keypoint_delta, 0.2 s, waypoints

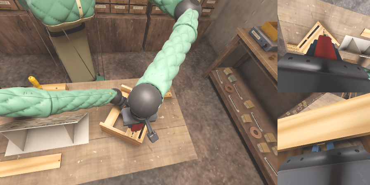R 110 789 305, 76 57 -30, -37 0 -93, 16. L 59 519 166, 0 100 1, -98 1 -19, 42. Base. Camera 868, 11 85 51, 99 -13 0

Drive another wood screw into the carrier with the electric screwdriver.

R499499500495501486506501514 L498515499510500502491500498 B500500500
